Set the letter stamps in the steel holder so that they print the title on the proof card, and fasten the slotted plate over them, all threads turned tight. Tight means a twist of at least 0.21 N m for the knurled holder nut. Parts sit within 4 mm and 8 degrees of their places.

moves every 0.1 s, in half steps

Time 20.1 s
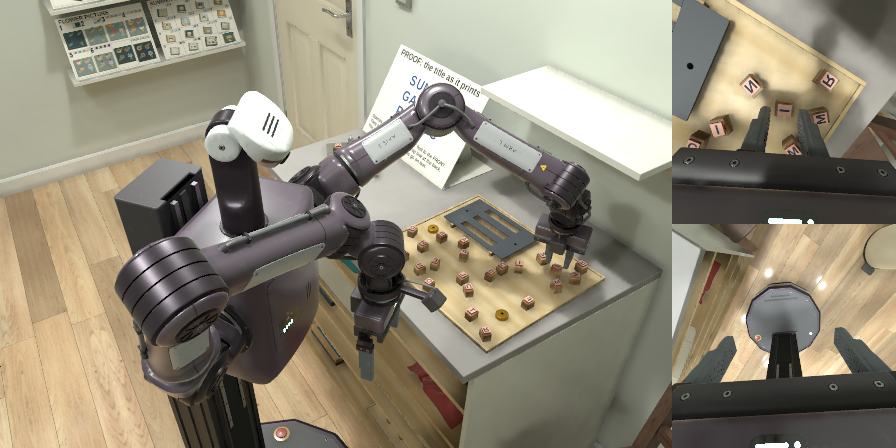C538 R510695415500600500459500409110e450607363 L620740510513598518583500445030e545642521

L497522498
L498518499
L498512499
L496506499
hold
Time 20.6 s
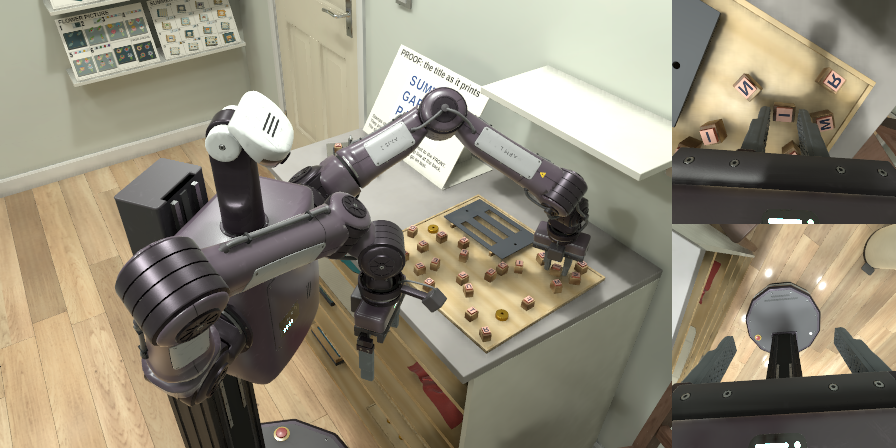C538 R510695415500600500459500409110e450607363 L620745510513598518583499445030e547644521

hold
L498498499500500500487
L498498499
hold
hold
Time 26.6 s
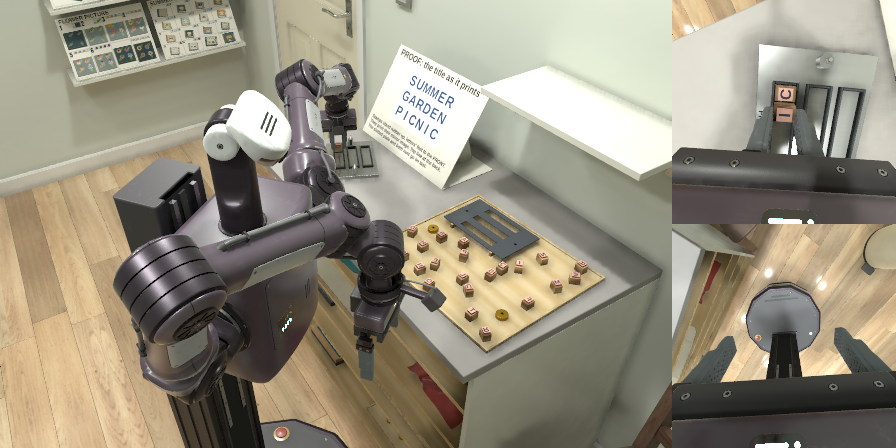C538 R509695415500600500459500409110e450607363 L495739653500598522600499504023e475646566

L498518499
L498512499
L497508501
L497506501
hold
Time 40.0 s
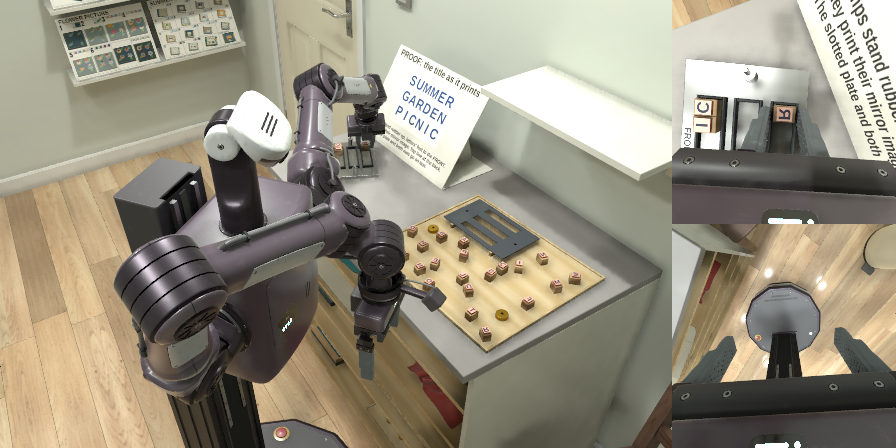C538 R510695415500600500459500409110e450607363 L516743659499591541600499504030e485649568

L498486496
L497474498
L498466496
L504464491498502499500
L519472472498508499500
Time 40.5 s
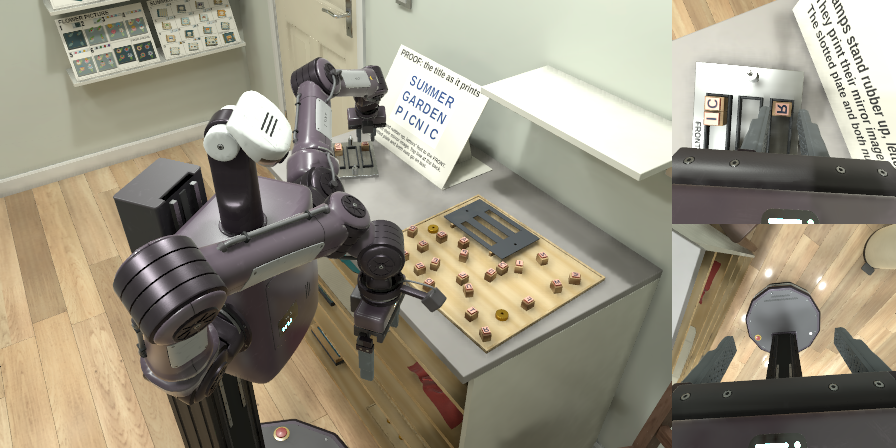C538 R509695415500600500459500409110e450607363 L517736657500592540600499502030e484645566

L534482448498514499500
L553484423497522501500
L568484404494528501500
L577486395494530501500
L579488391496530499500
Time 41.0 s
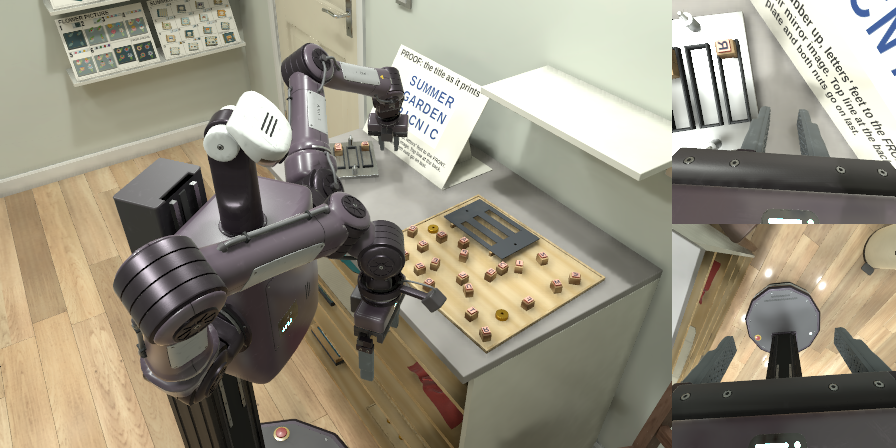C538 R510695415500600500459500409110e450607363 L535732633508593536598500478030e480635561

L578490389496530499500
L578490389494530501500
L578494389494532501500
L579498391494532501500
L580498390494530501500
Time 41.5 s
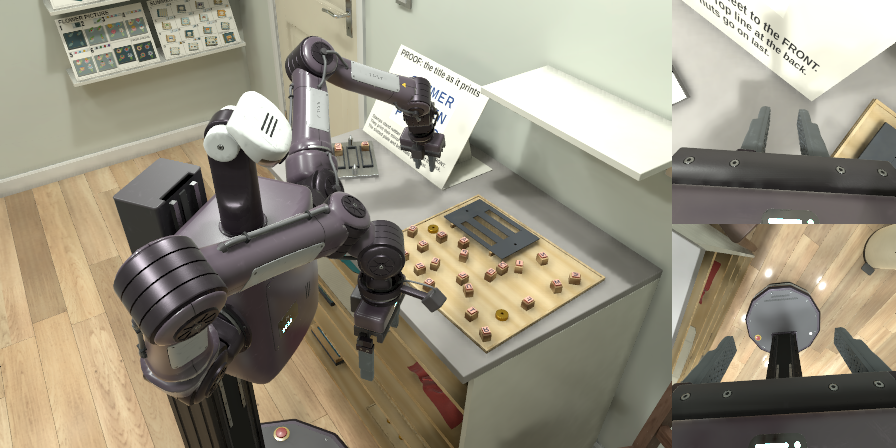C538 R509695415500600500459500409110e450607363 L558731602517594528587499450030e482630558

L578498389496530502500
L575500389496532502500
L575498389495532504500
L577498390495530504500
L577500390496530502500
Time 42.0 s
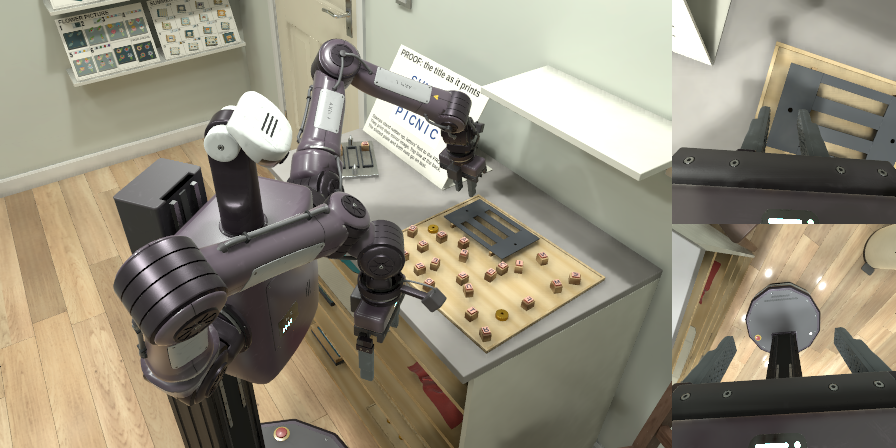C538 R510695415500600500459500409110e450607363 L580731571521596519568500427030e495632558

L577502390496530502500
L575506389498530503500
L572510394498530503500
L568512401498528503500
L566510404497526501500
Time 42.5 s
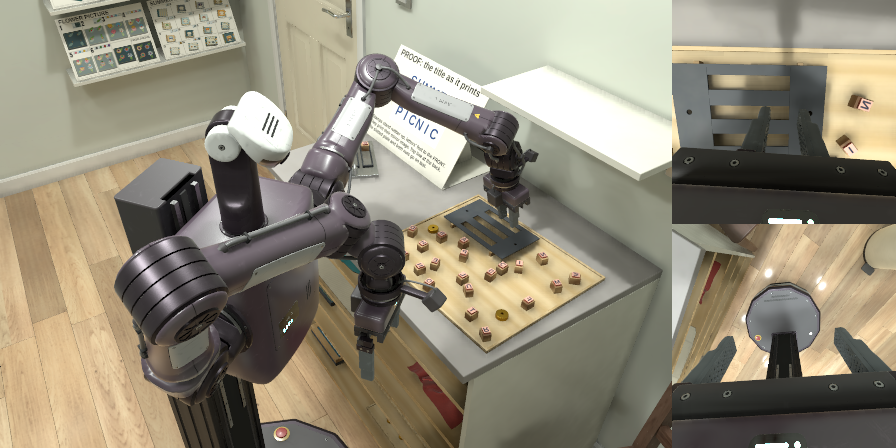C538 R510695415500600500459500409110e450607363 L599733544521597512547501412030e516640554

L564512406497526501500
L560512413499526502500
L550514425499522502500
L535510444497514501500
L517504471497508501500
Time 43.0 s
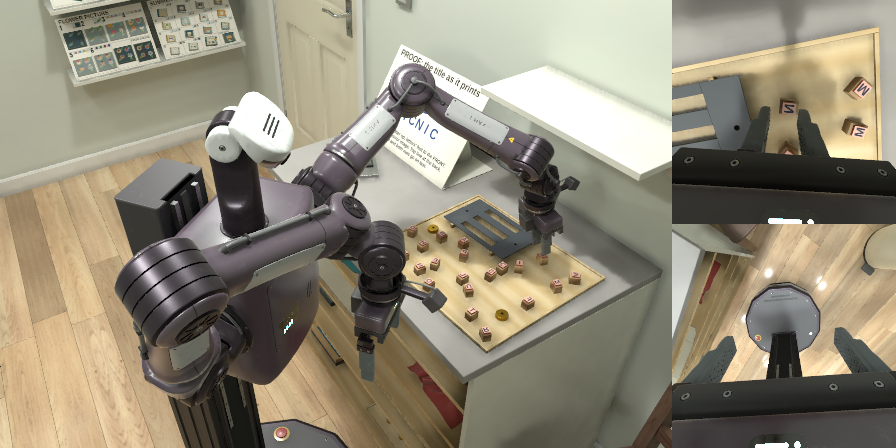C538 R510696414500600500459500409110e450607363 L614738523520598506529500404030e533640540

L505498489
hold
hold
hold
L497506501501500498500
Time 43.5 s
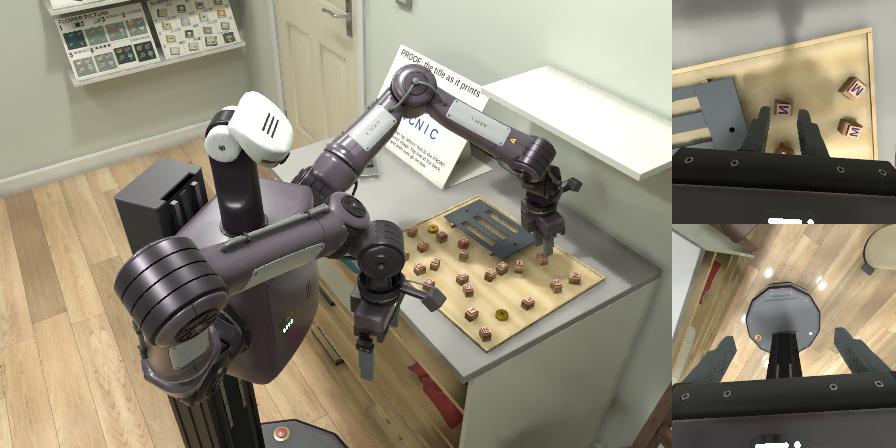C538 R509695415500600500459500409110e450607363 L615738521521598506527500404030e534640539

L496514499
L496518499
L497520501
L497520501
L496516499
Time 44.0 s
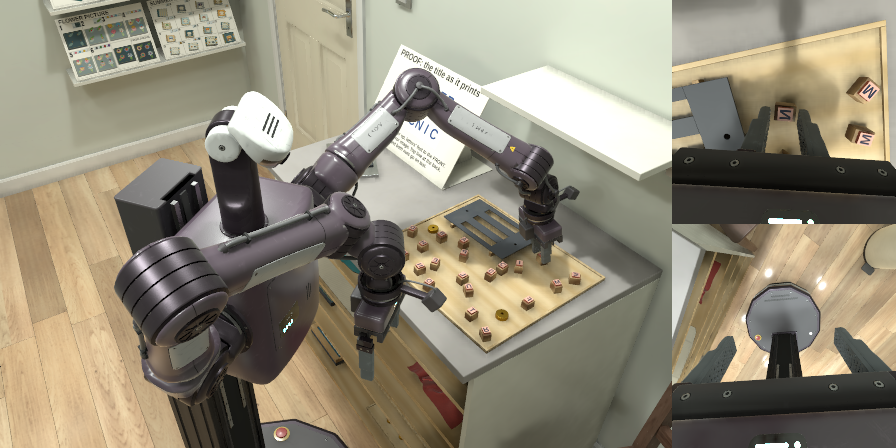C538 R510695415500600500459500409110e450607363 L615744522521598506527500404030e535642539

L497506498
hold
hold
L498498499500502500487
hold
hold
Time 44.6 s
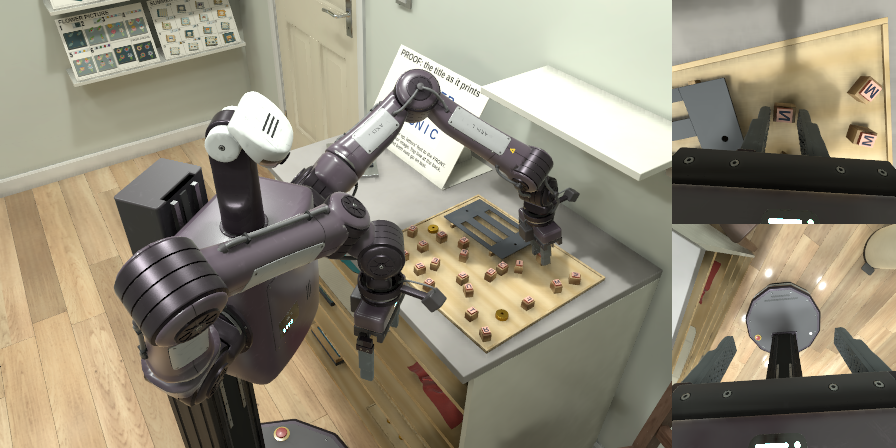C538 R509695415500600500459500409110e450607363 L615745522521598506526500403030e536642539

hold
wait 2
L496496499500500500492
hold
hold
L498484499
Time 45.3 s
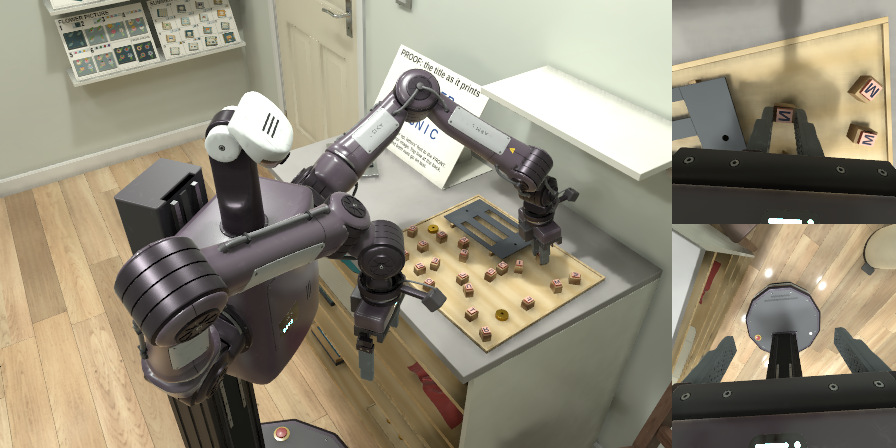C538 R510695415500600500459500409110e450607363 L615745522521598506526500403023e535642539

L498470499
L494460501501498498500
L488456507
L475462524500492500500
L459472545500486500500
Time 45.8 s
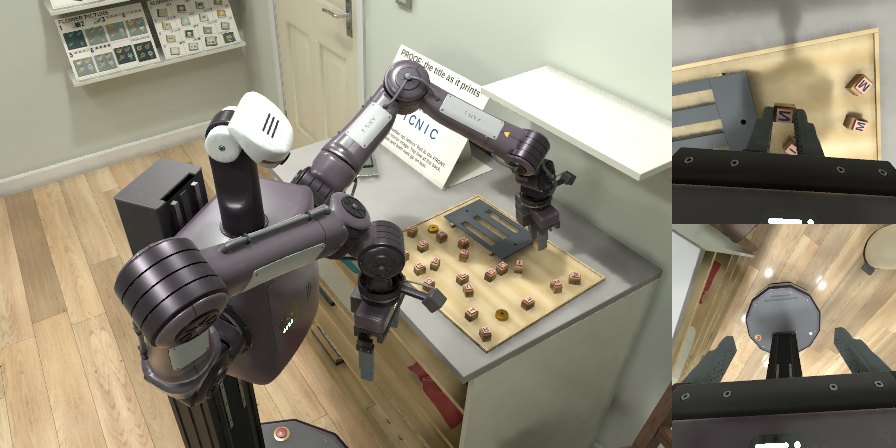C538 R510696414500600500459500409110e450607363 L611735525521597507531500405023e531639542

L438476565500482500500
L425478577500478500500e433500554
L420480581500474500500e429496546
L420480581502474501500e428492536
L416482584501474503500e425484527
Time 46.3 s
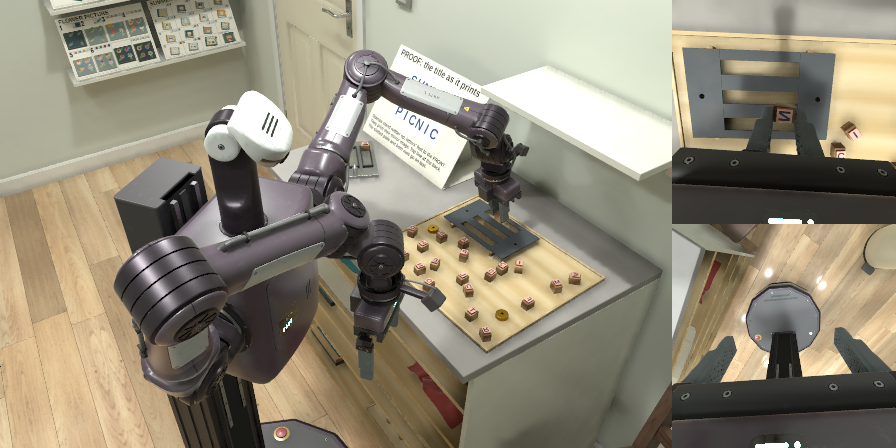C538 R509695415500600500459500409110e450607363 L591729547520597511551499414023e511639557

L409482591501472503500e418474515
L405486598502470501500e416470507
L402492601500470500500
L403496599500470500500
L405500598500470500500
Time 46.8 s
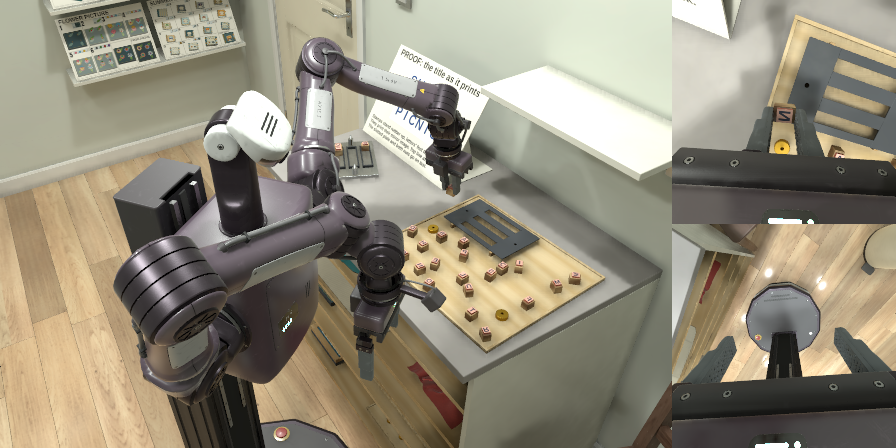C538 R509695415500600500459500409110e450607363 L565727575516598516573499432023e487631559

L407498597502470501500
L405498598502470501500
L405498598500470500500
L405498598500470500500
L406498596500470500500
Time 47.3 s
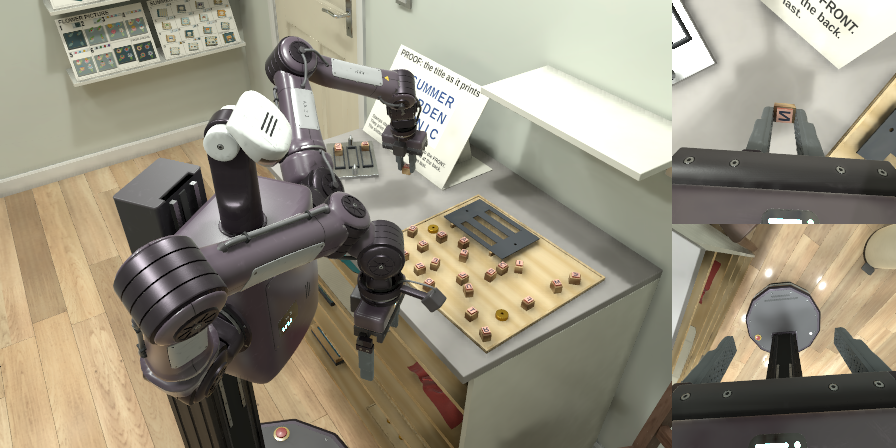C538 R509695415500600500459500409110e450607363 L539728602510598519590499456023e472629557

L406498596500470500500
L406502596500472500500
L405506598502470501500
L406510596502470501500
L404512595502470501500
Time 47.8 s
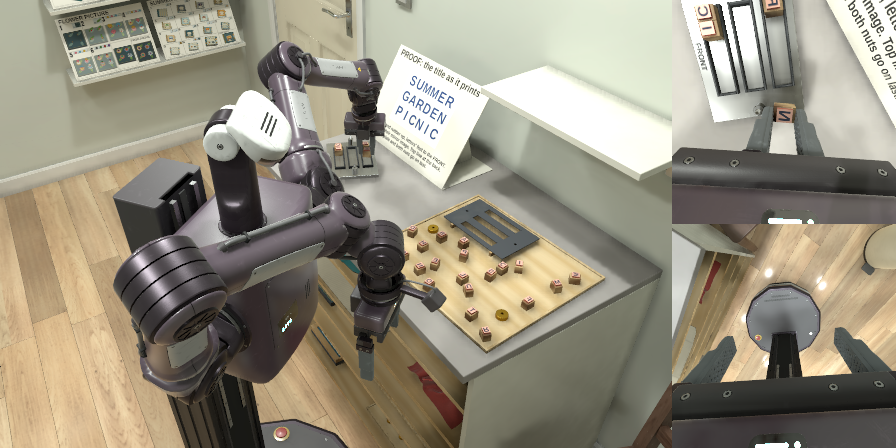C538 R509695415500600500459500409110e450607363 L513730630504598521599499484023e468632558

L409512591500472500500
L419510583500476500500
L434510567502480501500
L455508542502486501500
L476504522502492501500
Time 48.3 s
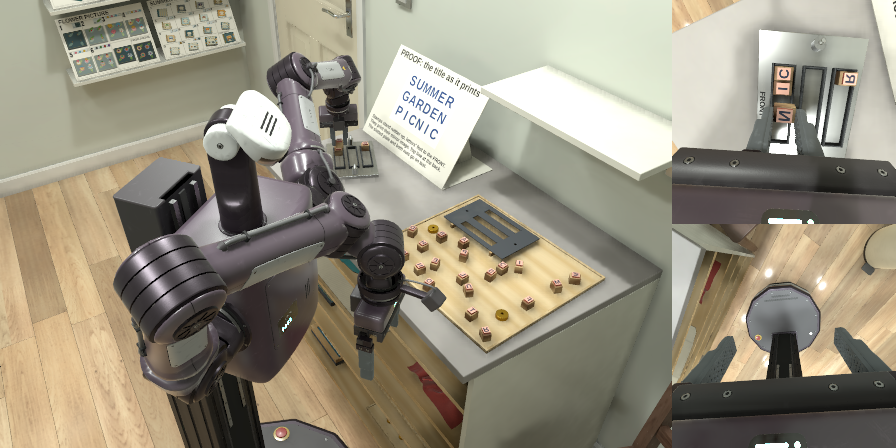C538 R509695415500600500459500409110e450607363 L496733649500598521600500503023e471641563

L490500508
hold
hold
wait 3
L499500497
hold
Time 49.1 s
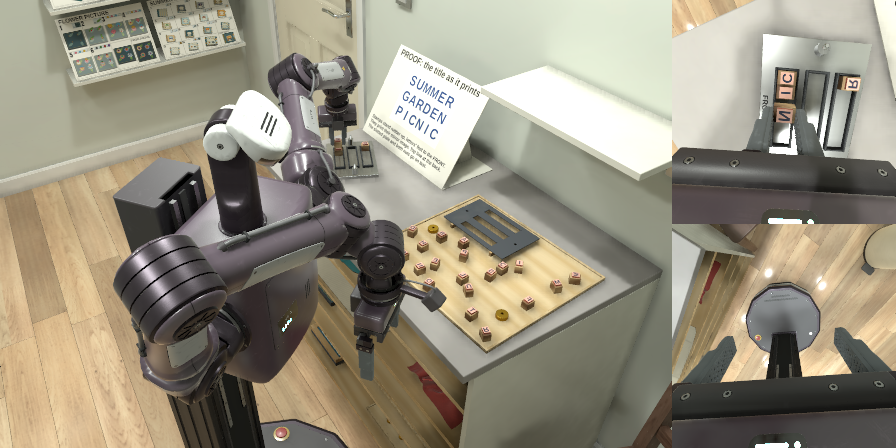C538 R509695415500600500459500409110e450607363 L495733649499598521600500503023e472641564

hold
hold
L497504498
L498510499
L498518499499500497500
L498526499
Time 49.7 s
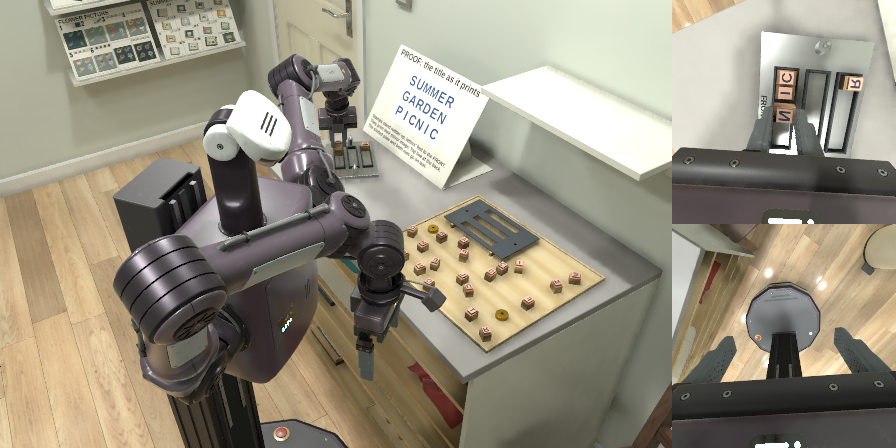C538 R509695415500600500459500409110e450607363 L496735649500598521600500503023e471643565

L498528499
L498524499
L500518500
L499512502
L497510501
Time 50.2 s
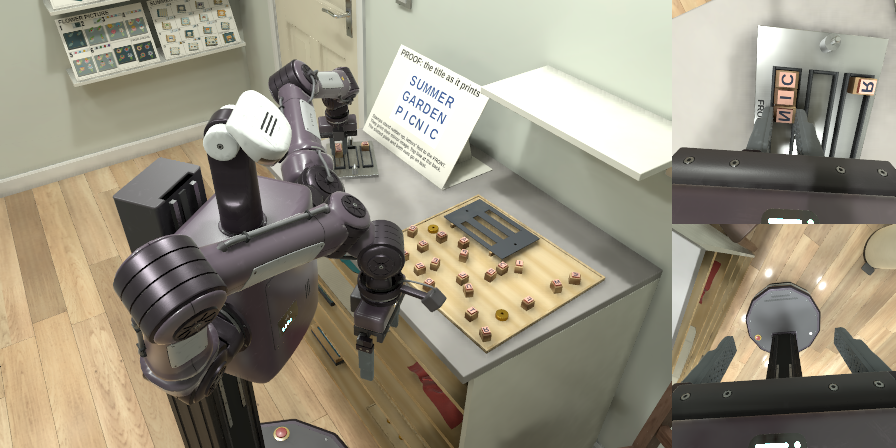C538 R509695415500600500459500409110e450607363 L496742649500598521600499503023e472646566

L498508499
L498502499
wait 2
L498500499500500500510
L498500499500500500507
hold
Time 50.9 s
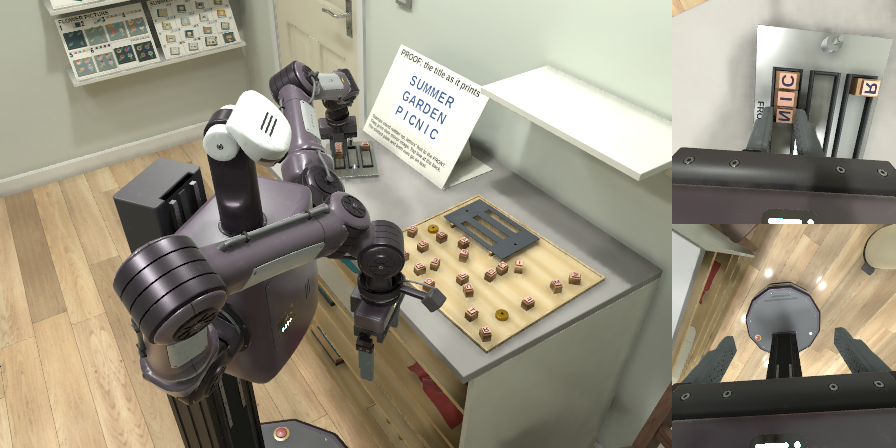C538 R509695415500600500459500409110e451607363 L496744649500598521600499503028e472647566

hold
hold
hold
L497490498
L498480499
L499470497
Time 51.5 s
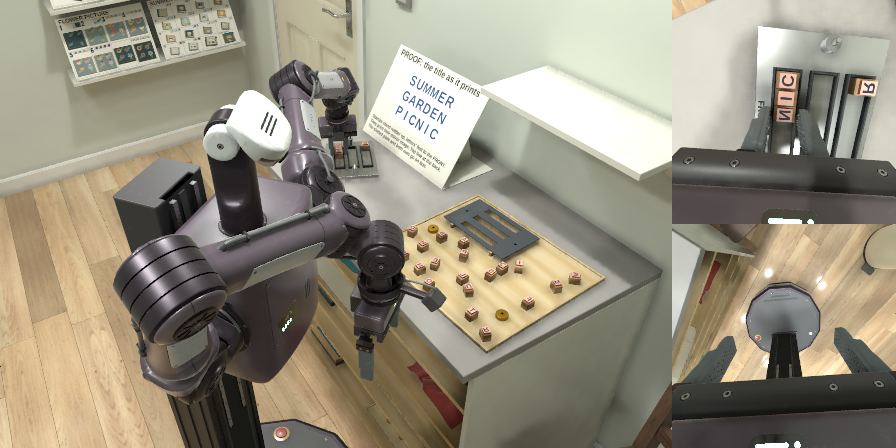C538 R509695415500600500459500409110e450607363 L496742650500598521600499503030e472646566

L500466493500498500500
L507468476500494500500
L518478452498488499500
L528484425496482499500
L540486399494478498500
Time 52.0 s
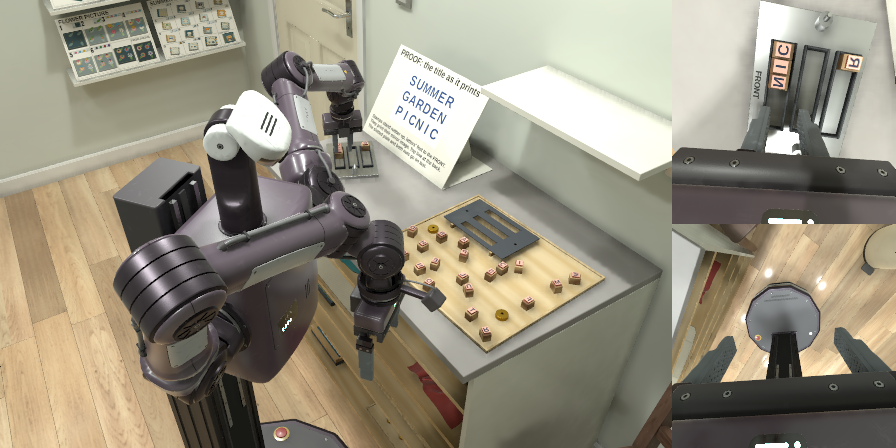C538 R509695415500600500459500409110e450607363 L500735639499598520599499512030e468639562

L548486383494474498500
L553486377494472498500
L552486374493470500500
L552490374491470499500
L553494377492470497500
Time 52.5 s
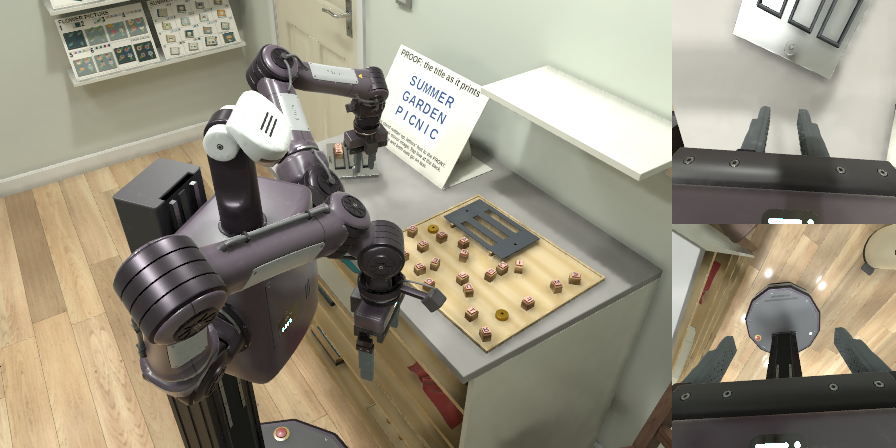C538 R509695415500600500459500409110e451607363 L514731605495599514592499538030e461633557

L553498377493470496500
L552500374493472496500
L555500373492472497500
L555502373492470497500
L555504373493470496500
